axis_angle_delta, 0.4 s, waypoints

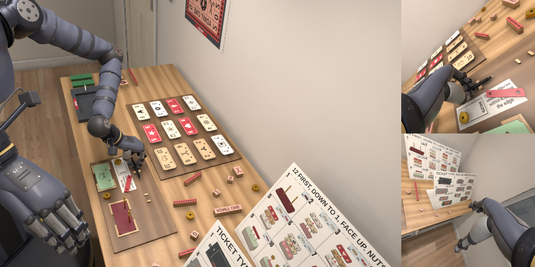R 572 -214 407, 0 0 -100, 100 0 0, 96, tips 15 -12 123, 21 106 124, 4 106 125, -13 107 122, -28 104 102. L 406 272 28, 0 0 -100, -67 -74 0, 5, tips 15 -37 124, 24 -57 126, 6 -57 125, -10 -40 64, -21 -39 57. Base. Camera 880 -425 882, -24 73 -64, 92 39 10

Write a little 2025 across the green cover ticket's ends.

right position: 0.0 0.0 0.0
left position: 0.0 -0.1 0.1; rotation: -0.27 0.79 0.55 0.1; gripper: 0.0; thumb: 0.2 -2.0 -0.8; index: -0.2 1.2 -0.4; middle: -0.1 1.1 -0.5; ring: 0.0 0.0 -0.5; little: 0.1 -0.1 -0.3
base: 0.0 0.0 -0.1
